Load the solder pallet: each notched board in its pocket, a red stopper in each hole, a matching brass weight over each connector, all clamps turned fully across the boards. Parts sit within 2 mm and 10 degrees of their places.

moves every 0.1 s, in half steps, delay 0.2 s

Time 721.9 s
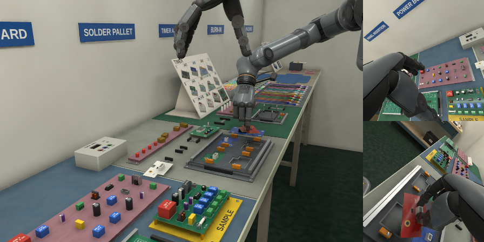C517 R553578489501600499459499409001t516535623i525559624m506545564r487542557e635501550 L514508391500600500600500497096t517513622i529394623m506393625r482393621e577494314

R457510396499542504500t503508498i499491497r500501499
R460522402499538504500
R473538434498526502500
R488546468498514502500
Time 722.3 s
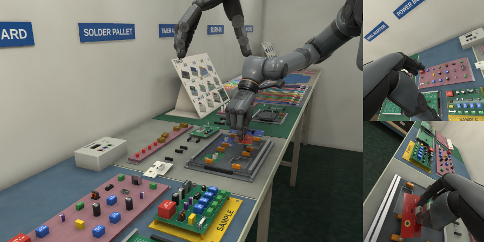C517 R544578467500600498431499428001t516535623i525559624m506545564r486542557e630523542 L514508391500600500600500497096t517513622i529394623m506393625r482393621e577494314

R498532490500506502500
R502512498
R500502500
hold
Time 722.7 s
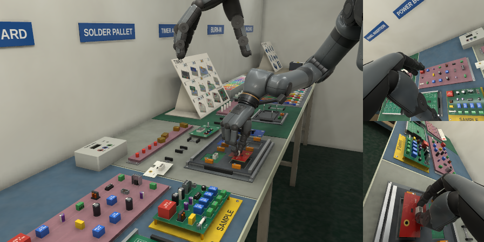C517 R541586458499600498422498438001t517534623i525559624m506545564r486543556e628535532 L514508391500600500600500497096t517513622i529394623m506393625r482393621e577494314

R500502498
R498512498500496502500
R498520500501494504500
R498518500
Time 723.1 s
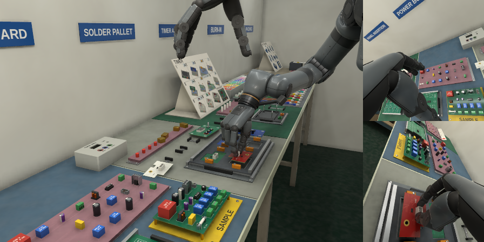C517 R541587458499600498422498438001t517534623i525559624m506545564r486543556e628536532 L514508391500600500600500497096t517513622i529394623m506393625r482393621e577494314

R500512500
R500506500
R500504500
R504502499
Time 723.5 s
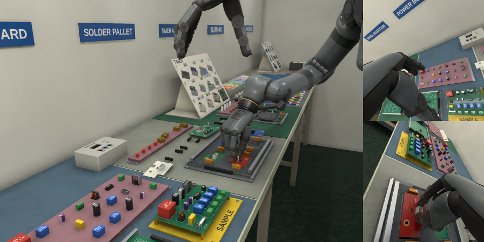C517 R540590458497600498424496436001t517534623i525559624m506545564r486543556e628536531 L514508391500600500600500497096t517513622i529394623m506393625r482393621e577494314

R506500501
R507502503
R503502504502500498500
R498504500501500494500
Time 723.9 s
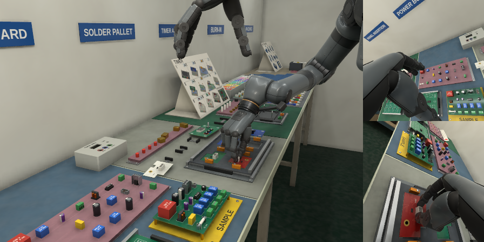C517 R541591457497600498424496436001t517534623i525559624m506545564r486543556e629536531 L514508391500600500600500497096t517513622i529394623m506393625r482393621e577494314

R496506499500500492500
R498504500501500494500
R500502500
hold
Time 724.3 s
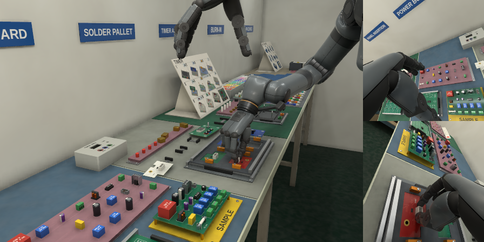C517 R541592458501600498423500436001t517534623i525559624m506545564r486543556e627536531 L514508391500600500600500497096t517513622i529394623m506393625r482393621e577494314

hold
Rt501504499i500495499
R500500500t500499500i500499500
Ri500501500
Rt500499500i500502500
R500498500t500498500i500503500
R500492500t500497500i500503500
R498470500t500491500i501509500m500499504r500499504
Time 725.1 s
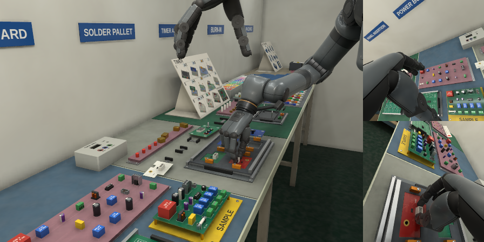C517 R541592458502600499423501436004t517532623i525561625m506545564r486543556e626536531 L514508391500600500600500497096t517513622i529394623m506393625r482393621e577494314

R487448498502498500500t500488500i501511500m500499507r500497506
R449442492504496499500m500499507r500498507
R409450483506494499500t500494500m500500506r500499506
R384472478508494498500i500502500m500500504r500500504
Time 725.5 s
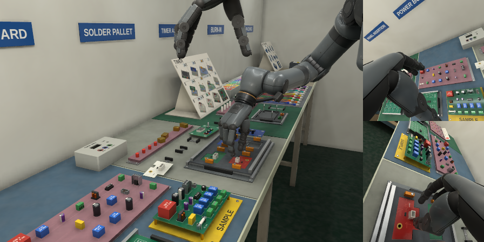C517 R538584458502600500424502435019t517522623i526571625m506544569r487541561e624534533 L514508391499600500600501497096t517513622i529394623m506393625r482393621e577494314

R373490476508492498500m500500503r500500503
R373498476508492498500
R375500478508492500500
R375504478507494503500
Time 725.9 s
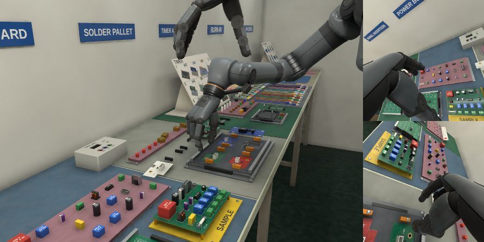C517 R512579454504600506428507431024t517519623i526574625m506543574r487540566e601533525 L513508391500600500600500497096t517513622i529394623m506393625r482393621e577494314

R380510479506494501500
R420530485504496501500
R462546493503498504500
R490534500
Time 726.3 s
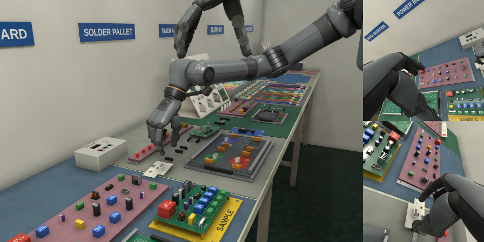C517 R486580449504599511431511428024t517519623i526574625m506543575r487540567e578527509 L514508391500600500600500497096t517513622i529394623m506393625r482393621e577494314

R500512502
hold
hold
R499522504500502498500t500503500i500498500
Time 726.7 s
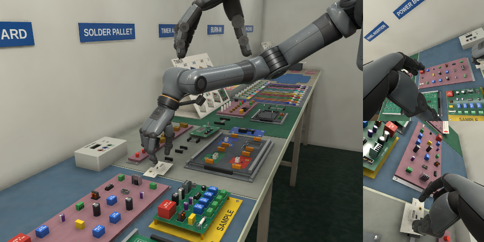C517 R484586449503599512432511428024t517518623i526574625m506543575r487540567e576527503 L514508391499600500600501497096t517513622i529394623m506393625r482393621e577494314

R498540509499502496500t500505500i499496500
R499536506
R498522502t500504500i499496500
R502512500t500503500i499496500
